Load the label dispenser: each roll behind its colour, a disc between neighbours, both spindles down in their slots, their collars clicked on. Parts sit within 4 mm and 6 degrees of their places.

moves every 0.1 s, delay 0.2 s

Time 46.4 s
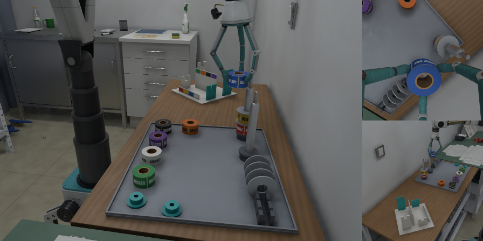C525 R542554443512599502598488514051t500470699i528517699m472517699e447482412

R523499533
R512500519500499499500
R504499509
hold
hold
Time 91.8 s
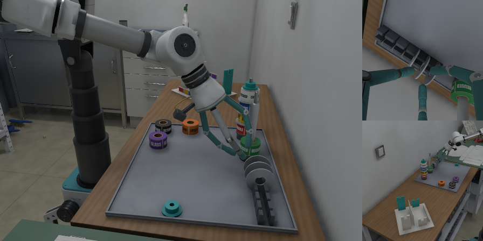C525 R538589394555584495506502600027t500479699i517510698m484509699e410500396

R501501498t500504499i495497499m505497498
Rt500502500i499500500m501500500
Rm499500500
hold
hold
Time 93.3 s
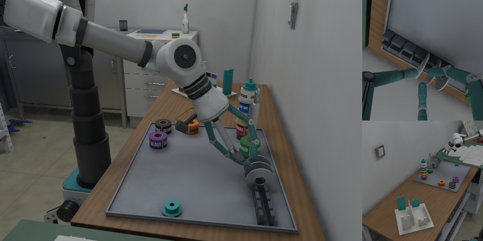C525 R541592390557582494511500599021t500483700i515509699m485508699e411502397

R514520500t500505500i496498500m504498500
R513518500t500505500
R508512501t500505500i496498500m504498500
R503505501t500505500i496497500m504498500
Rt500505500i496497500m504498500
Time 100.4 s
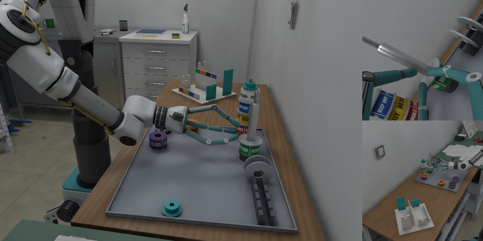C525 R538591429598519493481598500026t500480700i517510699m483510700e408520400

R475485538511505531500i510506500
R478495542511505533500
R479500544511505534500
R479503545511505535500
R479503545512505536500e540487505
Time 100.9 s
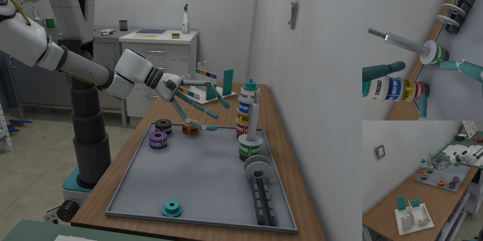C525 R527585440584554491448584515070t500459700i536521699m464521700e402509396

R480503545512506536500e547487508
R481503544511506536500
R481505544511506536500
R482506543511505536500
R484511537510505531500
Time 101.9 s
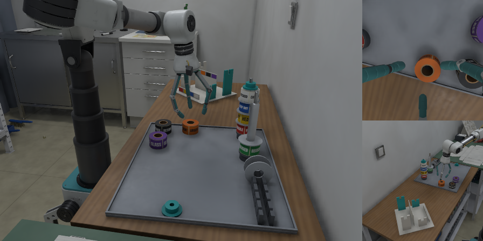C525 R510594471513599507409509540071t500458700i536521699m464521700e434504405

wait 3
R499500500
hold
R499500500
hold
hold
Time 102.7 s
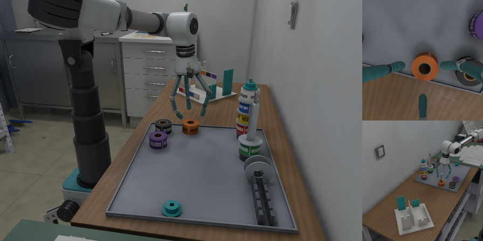C525 R509596472510599507409506540071t500458700i536521699m464521700e435504406

R499509501
R499519501
R499527501
R500528501t500503500i498498500m503498500
R499524501t500505500i496497500m504497500
R499519501t500505500m504497500
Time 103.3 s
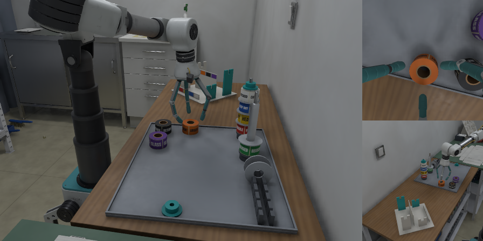C525 R509601472510599507409506540071t500458700i536521699m464521700e436507406

R499512501t500505500i495498500m505497500
Rt500505500i495498500m505497500
Rt500505500i495498500m505497500
R499499501t500505500i496497500m501500500
Rt500502499i498499499m503499499
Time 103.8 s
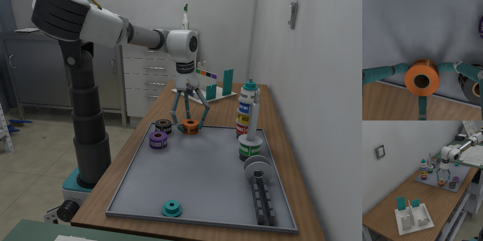C525 R509608472510599507409506540056t500466700i530518700m470517700e436510408

Rt500506498i492495498m509495497
Rt500511497i487492496m516491496
Rt500513497i484490496m517489495
R499491501i484491496
R499477501m516490496
R502460499500502500500i484491496
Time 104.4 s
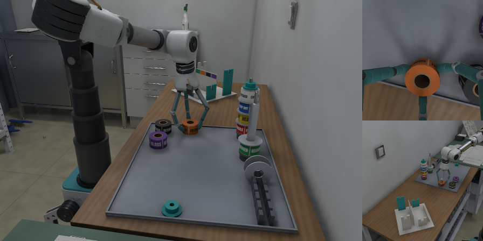C525 R509608472510599507409506540051t500469699i528516699m472517699e436510408

R506446495500504500500e497475493
R513441487500508500500
R521441478499513500500
R527445472500517501500
R531447469500519501500
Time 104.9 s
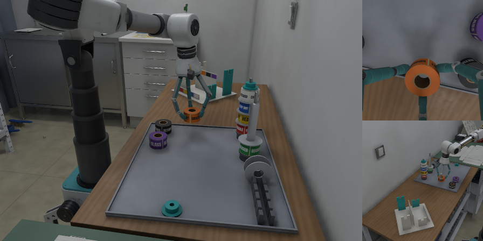C525 R511594470511599507410507544051t500469699i528516699m472516699e435504406

R532448468500519500500
R532448467500519500500
R533448467499520500500e510478504
R533449467499520500500
R535451466499519500500
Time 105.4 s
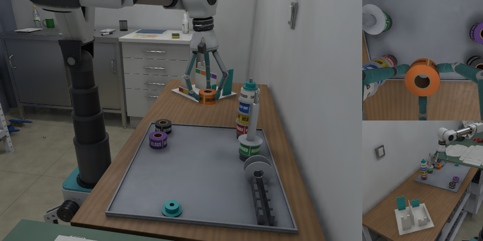C525 R523573457512599504424506564051t500469699i528516699m472516699e437495405

R536455463499518500500
R539463460500515500500
R542473457500511500500i483492496m516489496
R540484459500507499500
R534493465499504499500
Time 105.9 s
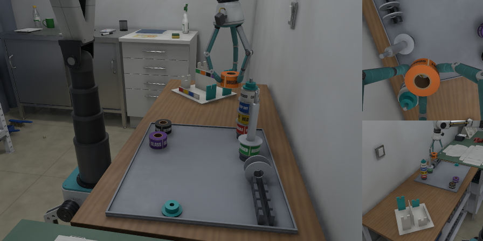C525 R538555442512599501443506582051t500469699i528516699m472516699e443488409

R523497475
R513499486
hold
hold
R499498501
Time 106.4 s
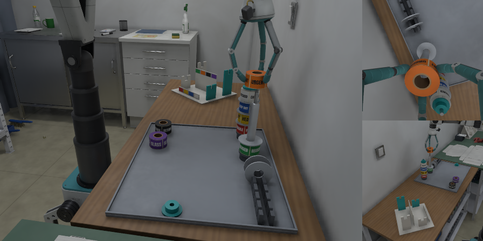C525 R551551429512599501448506585051t500469699i527517699m471516699e451487415

hold
Ri485491496m517491496
hold
hold
R499497502
hold
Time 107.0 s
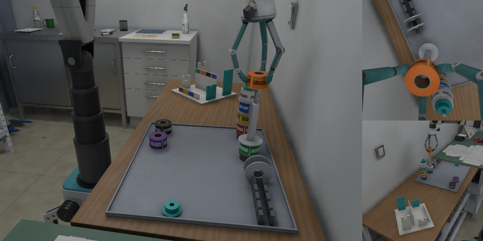C525 R552551428512599500448507585051t500469699i527517699m472516699e451487415

hold
hold
R499510501
R499522501501500501500e503508502
R499531500e503512502
R499530501e501511501
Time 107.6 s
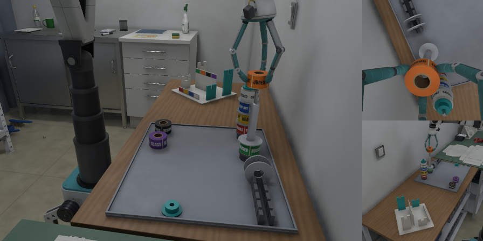C525 R552551428513599500448507585051t500469699i528517699m472516699e451487415

R499526501
R499520501
R499521501
R499528501
R499539501
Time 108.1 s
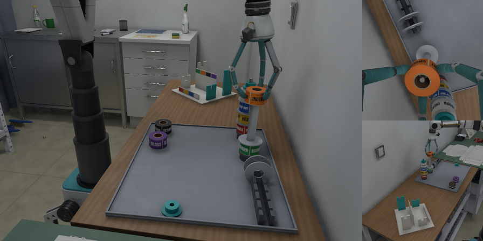C525 R552563428511599501448505585051t500469699i528517699m472516699e452491415

R499548501
R498553502
R498551502e502521505
R499541501
R499530501t500509499i488493497m513493497
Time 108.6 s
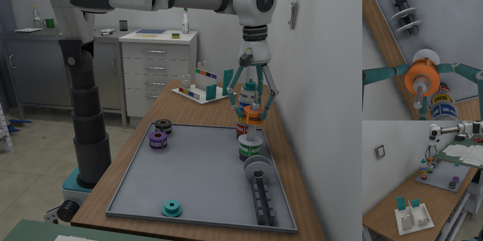C525 R552579428511599501448505585051t500469699i528517699m472516699e452498416

R499517501t500503499i496498499m504498499
Rt500499500i501500500m499500500
Rt500499500i501501500m499501500
Rt500498500i501501500m498501500
Rt500498500i502501500m498501500
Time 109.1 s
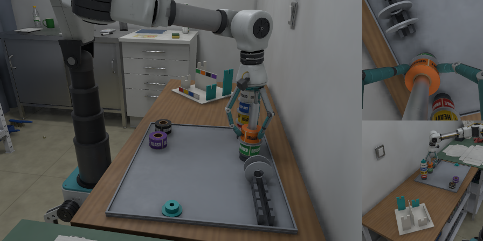C525 R552592428511599501448505585053t500468699i529517699m471517699e453503417

Rt500494500i505502500m495502500
Rt500493500i506503500m495503500
hold
hold
hold
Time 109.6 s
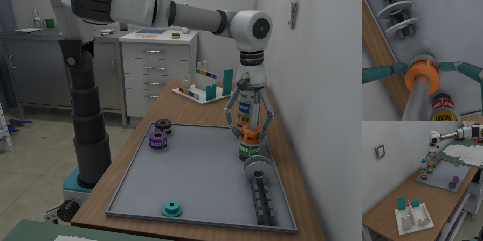C525 R552592428512599501448505585065t500461699i534520699m466519699e453503417

hold
R496483501
R491468501
R477455501500501499500
R461452500500503498500t500502500i498499500m502498500
R450458493502507495500t500508500i493496500m507496500e445481463
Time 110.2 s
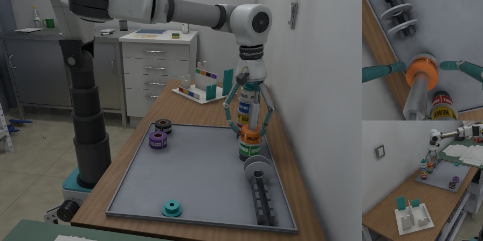C525 R550587428512599501448505585069t500459699i536521699m464521699e451502416

R449468484503512491500t500511500i490494500m510494500e433486462
R462488472505518486500t500511500i490494500m510494500
R478506463506522483500t500511500i490494500m510494500
R493520457507525480500t500511501i490494500m510494500
R501527454508527479500t500506501i495497500m505497500
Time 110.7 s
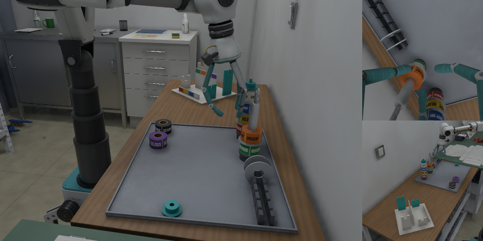C525 R535574422524597501462508592045t500472699i525515699m475514699e430495402

R504531454508527478500t500504499i494497498m506497498
R506532455507527478500t500502500i499499500m502499500
R509532464505521482500t500502500i499499500m502499500
R510529475503515487500t500506499i495497499m506497499
R509520487502508492500t500502500i500500501m501500501
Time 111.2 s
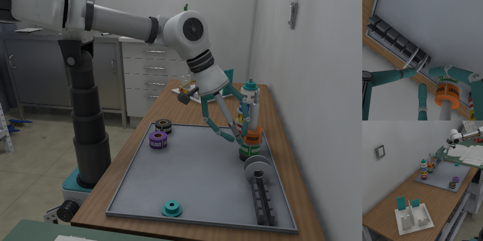C525 R538585403550587497500503600024t500481699i516509699m484509699e413500397

Rt500502500i498499500m502499500
Rt500498501i501501501m498501501
hold
hold
hold
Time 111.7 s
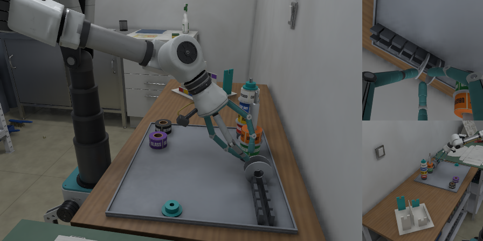C525 R541592397557582494510500599020t500484699i515508699m486508699e412504397

hold
R505507501
R511516500t500503500i498499500m502499500
R515520500t500505500i497498500m504498500
R513519499500501500500t500505500i497498500
R508511500t500505500i497498500m504497500
R503505501t500505500i497498500m504497500
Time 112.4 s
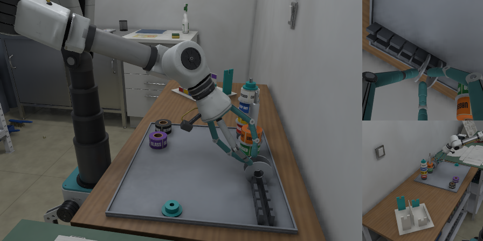C525 R544596397557582494510500599016t500486700i513508699m488507699e415507398

Rt500505500i497498500
Rt500501500i496498500m504498500
Ri496498500m499500500
Ri496497500m499500500
Ri496497500
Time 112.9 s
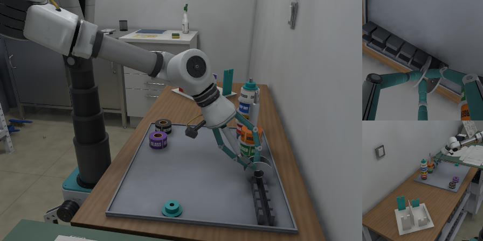C525 R546599397557582494511500599006t500492700i509506699m492505700e418508399

Rt500504498i497497498m505497498
R499490502499500500500t500512495i488492494m515491494
R499475502t500519492i479487489m523486489
R499459505493498499500t500521491i476485487m522485488e492484495
R498451510484496498500m520486489
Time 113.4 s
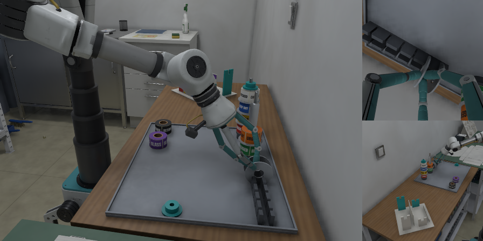C525 R546599397557582494511500599001t500492699i505504699m495504699e418508399

R497454516475494497500i478485488
R497461519469493496500i477486488m520485489
R497469520466492496500
R497475521464491495500
R498477521464491495500
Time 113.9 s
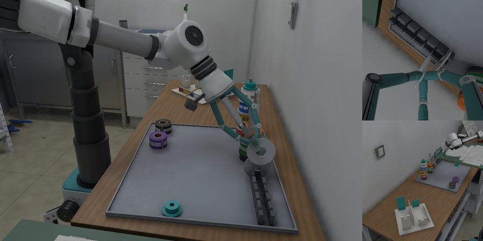C525 R546582399560577479506522597000t500493698i504504698m496504698e415504398

R497479520464491495500
R497480520464492495500
R497480520464492495500
R497481520464492495500
R497481522465491495500m520484489e511512507
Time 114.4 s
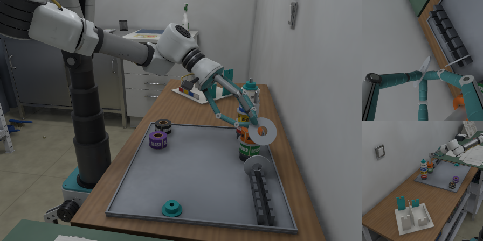C525 R545572405568556453498566575000t500493698i504504698m496504698e417508399

R496482524464491495500e512511507
R497482528464491495500
R497484535465492495500
R498486545467492495500
R499490550473494496500t500519493m519483489
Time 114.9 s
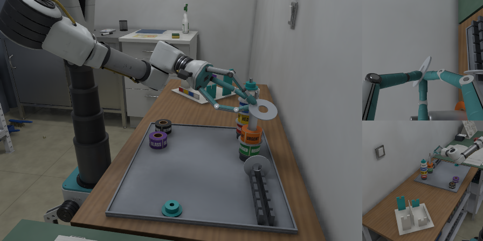C525 R545563413578524442496594534000t500493698i504504698m496503698e423514402

R500494550482496497500
R500498539
R500499524496499499500
hold
hold
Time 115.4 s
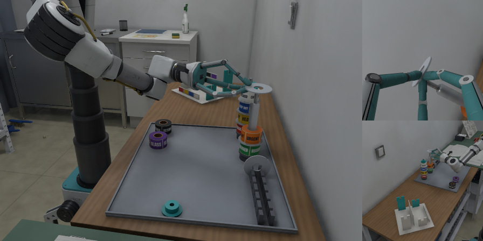C525 R545558430583501444500600501000t500493699i504503698m495503698e432521409

hold
R499499501
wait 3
R499499501
Rt501520492i478486488m519482489
hold
hold
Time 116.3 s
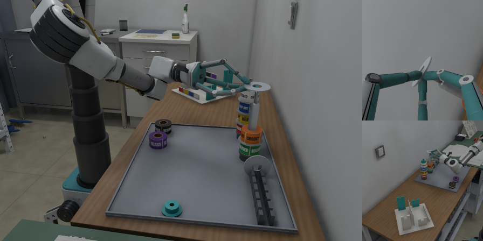C525 R545558433583500444500600500000t500493699i504503698m495503698e433522410

R499510500497500500500e503501502
R499521500495500501500
R499529500495500501500
R499529500
R499525501t501520492i479485488m518483489
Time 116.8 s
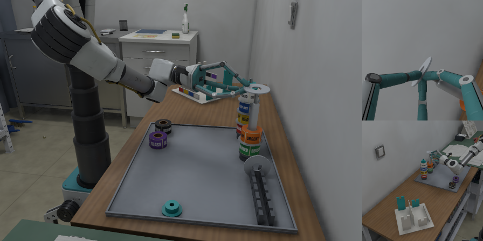C525 R545561432583499444500600498000t500493699i503503698m495502698e434523410

R499520501
R500518501501500502500
R499521501503500505500
R499528501505500508500
R499532501507500510500t501520492i479484488
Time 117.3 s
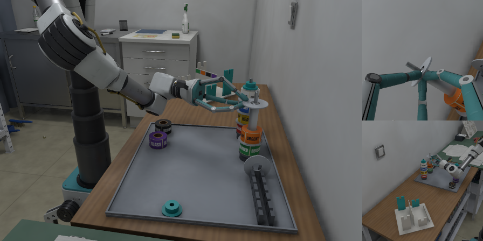C525 R545571432583498444499600495000t500493699i503503698m495502698e435527413

R499531501506499509500e500502501
R499525501504499507500t501515494i484487491m514487492
R499516501t500505498i495496497m505496498
R499507501501500502500t500499500i500501500m499500500
R499502501t500499500i501501500m499501500
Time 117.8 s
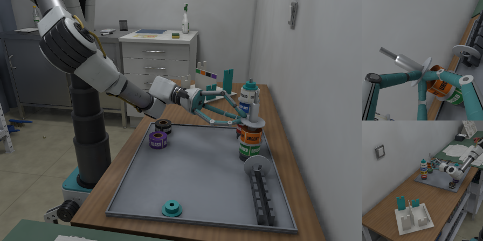C525 R545584432583511445488599502000t500492699i503503698m495502698e435529414

Rt500499500i501501500m498501500
Rt500499500i502501500m498501500
Rt500499500
hold
hold
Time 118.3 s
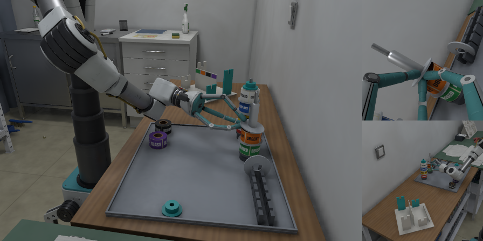C525 R545587432583513445486599503004t500489699i505505699m493504699e435529414

Rt500501500
hold
hold
hold
R493498505
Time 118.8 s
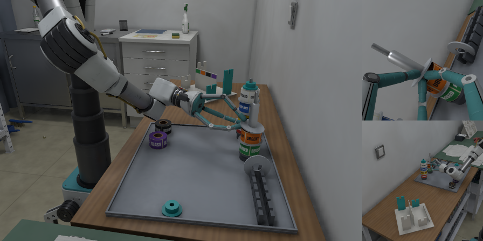C525 R545587432583513445486599503006t500489699i506505699m492504699e435529414

R486496510501501500500t500499500i501500500m498501500
R479487515505502503500t500492500i509504500m492504500
R474476519509504507500t500486500i514507500m487507500
R469470523516506513500t500482500i517509501m484509501
R463472527521508518500t500482500i517509501m484510501e491480486
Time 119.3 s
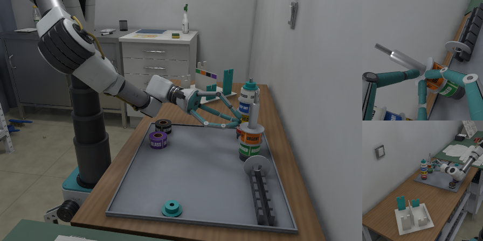C525 R541585435582516445484599506016t500485699i511507699m487507699e434530414

R460481529525509521500t500483500i516509500m484510500
R459491529526510522500i511506500m489507500
R460499528527510523500
R460502527527511523500i502501500
R461504527527511523500
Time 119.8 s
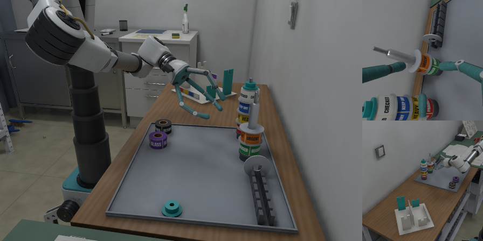C525 R525580445567552447463585538069t500459699i535520699m464521699e430523409

R460505527527510523500
R461506526528510524500
R461506525528510524500
R461507525528510524500e488482489
R461508525528510523500
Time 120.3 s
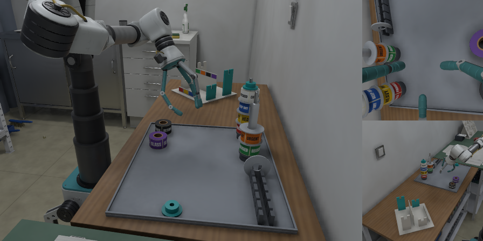C525 R508585456538586466449550570070t500459699i536521699m464521699e429519407

R461510524528511523500
R462513523527510523500
R468518519523509519500
R476521515517506514500
R485517509510504509500
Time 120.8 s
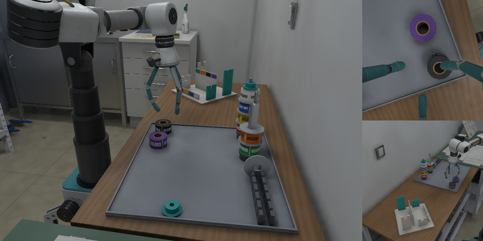C525 R490590467505600499452504587070t500459699i536521699m464521699e424514403

hold
hold
hold
hold
hold
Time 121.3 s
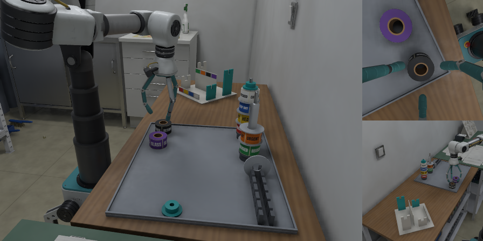C525 R485595471495599511456488589070t500459699i536521699m464521699e421514402

R499509501
R499519501
R499527501
R500528501t500502500i498499500m502499500
R499525502t500505500i496497500m504498500
R499519501
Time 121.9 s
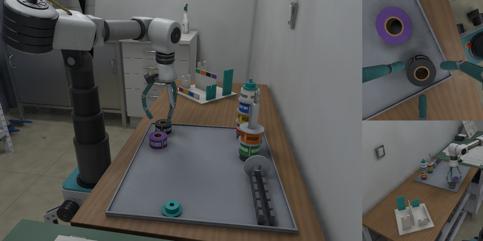C525 R485601470494599511456488589070t500459699i536521699m464521699e421516402

R499511501t500505500i496498500m504497500
R499505501t500505500i496498500m504497500
Rt500505500i496498500m504497500
Rt500505500i496498500m501500500
Rt500499500i496498500
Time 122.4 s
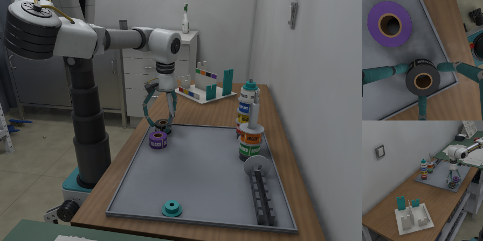C525 R485608471495599510456488589057t500466699i530517699m469518700e421519404

Rt500503499i497498499m504498499
Rt500507499i491495498m511493498
Rt500513497i486492496m516490496
Rt500513497i485491496m517489496
R499496501
R499484501
R501468500500501500500
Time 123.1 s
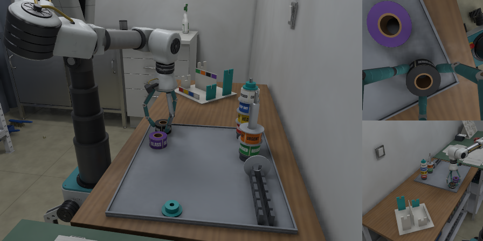C525 R485608471495599510456488589052t500468699i527516699m470517699e421519404

R507452496500505500500
R515443491500511500500
R527444483500519500500e504477495
R536449477500525500500e507478497
R543454472500530500500
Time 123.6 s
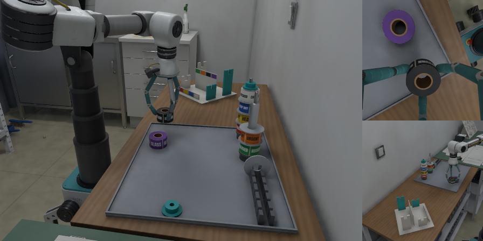C525 R487594469496599511462488592052t500468699i527516699m470517699e421515402

R546456470500532500500
R547456470500533500500
R547456470500533500500
R547457470500533500500
R547457469500533499500
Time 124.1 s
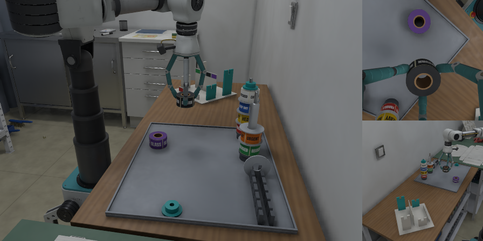C525 R506576457500599512503488599052t500468699i527516699m470517699e426508402

R547457469500533499500
R547457469499533499500
R549461469499530500500e531486514
R551466468499527500500e534485517
R554474467499522500500
